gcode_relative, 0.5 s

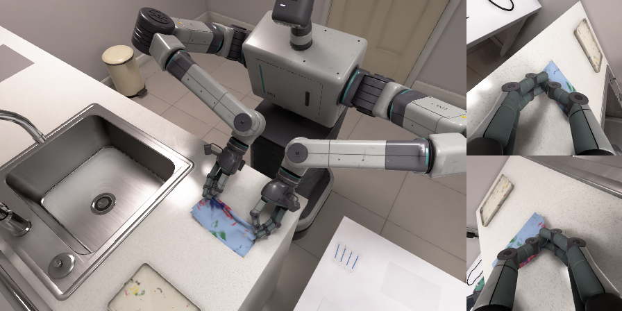R 591 1 30, 76 -9 -65, -50 -71 -49, 0, tips 0 -6 145, 12 1 147, -12 6 148. L 602 177 29, 76 -3 -65, 46 -67 58, 0, tips 0 3 146, 12 -2 147, -12 -6 147. Camera 870 324 760, -47 -38 -80, -59 81 -4

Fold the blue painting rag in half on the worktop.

T1 G91 G1 X0.0 Y-0.6 Z-0.1 A0.4 B-0.2 C0.0 S0.0
T2 G91 G1 X18.0 Y-11.9 Z30.5 A20.5 B-9.4 C-17.8 S0.0
